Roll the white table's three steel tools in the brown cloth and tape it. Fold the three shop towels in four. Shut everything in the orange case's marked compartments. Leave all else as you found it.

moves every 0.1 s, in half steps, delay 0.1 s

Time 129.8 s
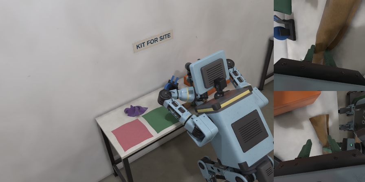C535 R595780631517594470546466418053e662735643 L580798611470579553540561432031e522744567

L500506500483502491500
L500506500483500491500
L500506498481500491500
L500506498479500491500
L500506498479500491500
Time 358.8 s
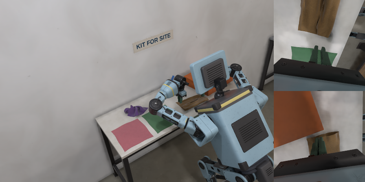C535 R613801637509600505546500411002e683753652 L556784599500600500545500411011e504745546

R500502500
R498500500500500498500
hold
hold
hold
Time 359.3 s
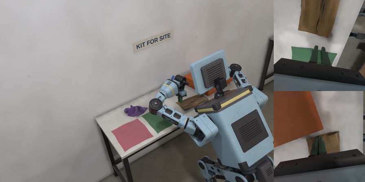C535 R613802637510599505546500411002e682753652 L556783599500600500545500411011e505745546

R502500500500500500514
R500500500500500500508
R500500500
hold
R500500500500500500507
hold
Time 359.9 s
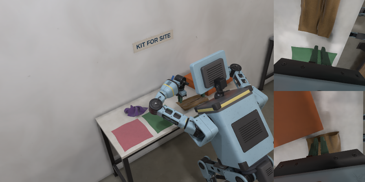C535 R613802637510599505546500411009e682753652 L556783599500600500545500411011e505745546

hold
hold
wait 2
R495480503 L496508524500502498504
R491464509500500502503e497474495 L492516549501506496506e511508522
R486464514e493478495 L493520562501508496500
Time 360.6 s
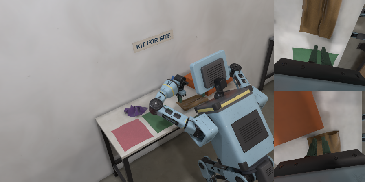C535 R612799637509599505546500411017e682753652 L556784603501600500544500410017e505745547

R481474517498500502500e490486497 L493520562503508496500
R479484517498500502500e488494498 L493522558503508496500
R477492517499500504500e488502500 L494522552502506498500
R479498515 L497522546502504498500
R482504513 L498524540502502498503
